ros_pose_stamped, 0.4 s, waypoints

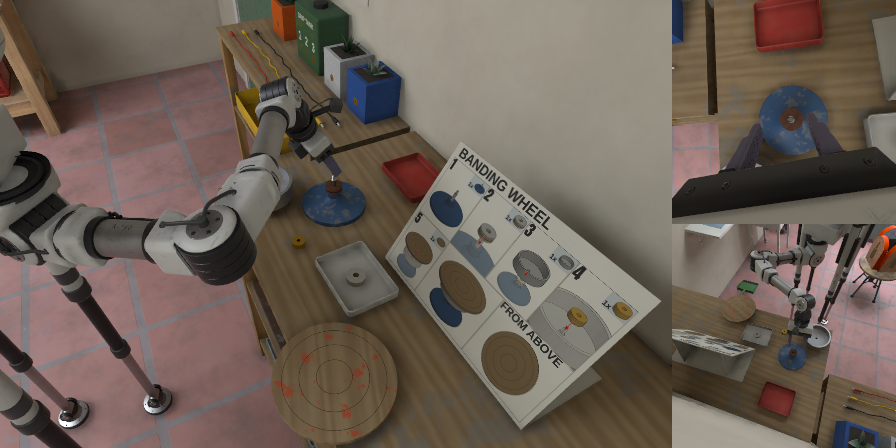R 758 244 129, 41 20 -89, 44 -90 0, 60. Base. Camera 680 -591 766, 8 70 -71, 99 -12 0
pose: {position: {x: 0.7579, y: 0.2436, z: 0.1287}, orientation: {x: -0.947, y: -0.219, z: -0.229, w: 0.052}}
gripper: {position: 0.0604}
base: {forward: 0.0000, left: 0.0000, turn_left: 0.000}

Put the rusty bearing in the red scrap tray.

pose: {position: {x: 0.7682, y: 0.2386, z: 0.1232}, orientation: {x: -0.947, y: -0.207, z: -0.240, w: 0.049}}
base: {forward: -0.0002, left: 0.0000, turn_left: 0.000}
